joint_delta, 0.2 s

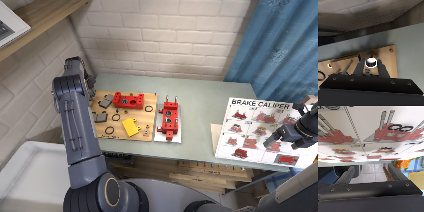R joints -23 20 -62 102 1 56 -42, 382 -418 963, 0 0 -100, 12 -99 0, 100. L joints 24 58 -27 38 7 75 41, 562 554 867, 0 0 -100, 98 -21 0, 37. Torso joints 493. Base. Head 12 50. Camera 48 16 1502, 62 13 -77, 20 -98 0

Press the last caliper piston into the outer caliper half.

L501501500497500502500490 B500500500
